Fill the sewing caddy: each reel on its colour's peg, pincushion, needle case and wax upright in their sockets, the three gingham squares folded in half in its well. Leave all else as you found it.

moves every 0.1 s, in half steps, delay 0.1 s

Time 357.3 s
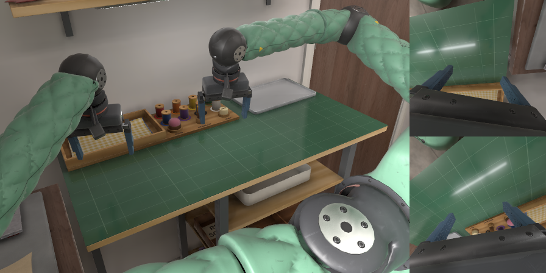C532 R511615459496598520402500479108e615569521 L439614419498598520401500487108e420596289

hold
hold
hold
hold
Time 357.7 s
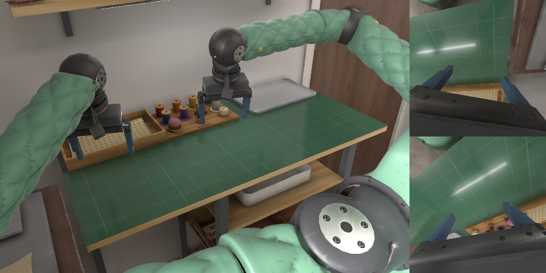C532 R511615459496598520402500479108e615569521 L439614419498598520401500487108e420596289

done
